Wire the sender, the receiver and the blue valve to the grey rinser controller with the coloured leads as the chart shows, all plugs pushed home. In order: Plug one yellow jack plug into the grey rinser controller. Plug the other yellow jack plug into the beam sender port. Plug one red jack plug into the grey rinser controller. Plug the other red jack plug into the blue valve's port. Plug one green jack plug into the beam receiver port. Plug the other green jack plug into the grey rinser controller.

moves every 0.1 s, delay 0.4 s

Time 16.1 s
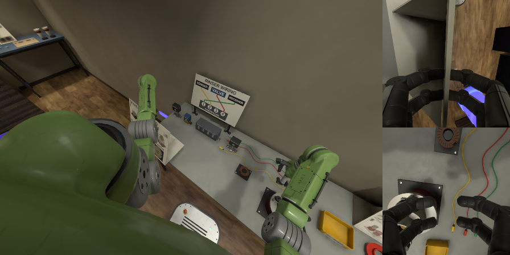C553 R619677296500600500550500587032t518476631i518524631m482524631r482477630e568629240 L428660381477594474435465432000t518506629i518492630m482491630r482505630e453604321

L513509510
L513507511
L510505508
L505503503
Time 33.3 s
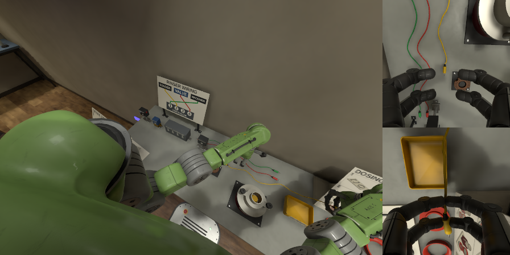C553 R670686262500600500551500586000t518492631i518505631m482511629r482488630e597622235 L569676324500600500448500414031t518524630i518476630m482477630r482523631e500609288

hold
hold
L499500499
hold
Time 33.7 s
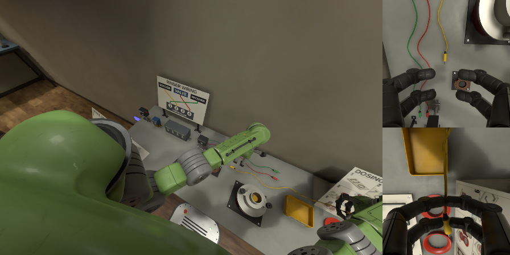C553 R676684258500600500551500586000t518492631i518505631m482511629r482488630e602618234 L569676324500600500448500414031t518524630i518476630m482477630r482523631e500609288

hold
hold
hold
hold
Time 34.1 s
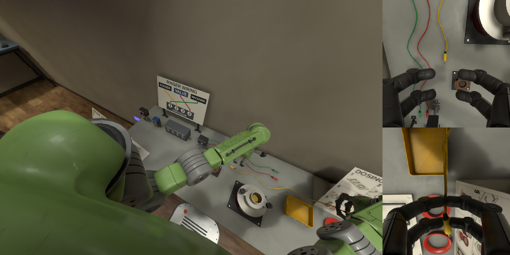C553 R676684258500600500551500586000t518492631i518505631m482511629r482488630e602619234 L569676324500600500448500414031t518524630i518476630m482477630r482523631e500609288

hold
L501513499
L503528498500501500500
L505540497500502500500
L507547496500502499500
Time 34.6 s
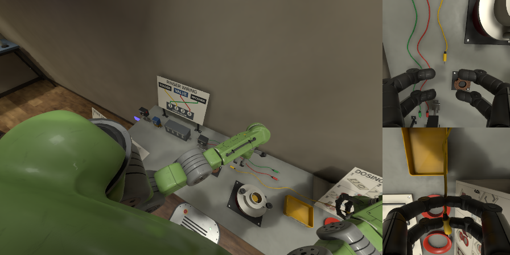C553 R676684258500600500551500586000t518492631i518505631m482511629r482488630e602619234 L569677324500600500448500414031t518524630i518476630m482477630r482523631e500610288

L506551496501502499500
L505552497501502499500
L503549498
L501544499
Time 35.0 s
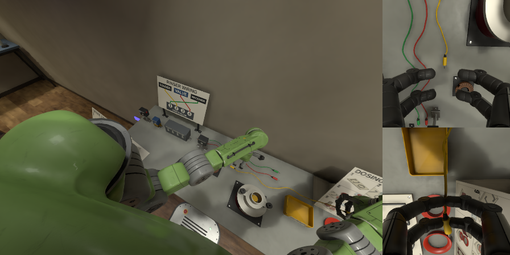C553 R676684258500600500551500586000t518492631i518505631m482511629r482488630e602619234 L571687323499600500447499415031t518524630i518476630m482477630r482523631e503613289

L499534499
Re502498501 L498522499e505509502
L498511499
hold
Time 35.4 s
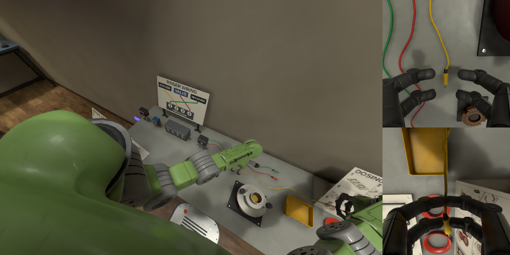C553 R676684258500600500551500586000t518492631i518505631m482511629r482488630e602619234 L574710322499600500445499416031t518524630i518476630m482477630r482523631e509619291

hold
hold
hold
hold
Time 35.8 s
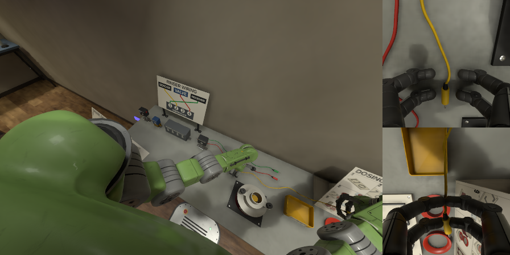C553 R676683258500600500551500586000t518492631i518505631m482511629r482488630e601618234 L573720322499600500445500416031t518524630i518476630m482477630r482523631e512621292

hold
hold
hold
hold
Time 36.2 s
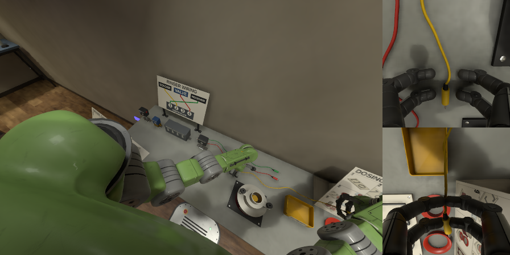C553 R676683258500600500551500586000t518492631i518505631m482511629r482488630e602618234 L574720322500600500445500416031t518524630i518476630m482477630r482523631e512621292

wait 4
Ri500484489
hold
L498500500
L498501500
